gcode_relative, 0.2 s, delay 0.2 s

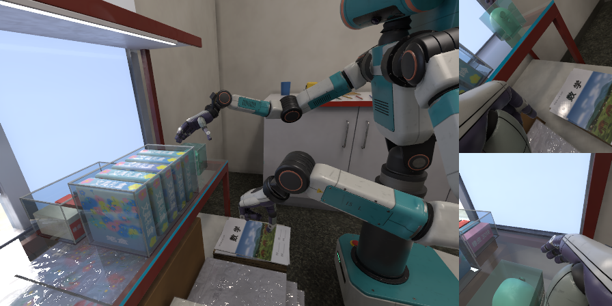R 756 48 402, -9 67 -74, 100 6 -6, 93, tips 15 -24 116, 21 116 111, 4 118 115, -13 118 111, -29 113 90. L 454 299 247, 0 0 -100, -90 43 0, 34, tips 15 -11 122, 15 -84 123, 6 -36 87, -9 -32 79, -18 -33 70. Camera 383 774 635, 27 -90 -35, -96 -27 -4

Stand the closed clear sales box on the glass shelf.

T1 G91 G1 X-32.7 Y-11.3 Z13.7 A0.0 B0.0 C0.0 S92.6
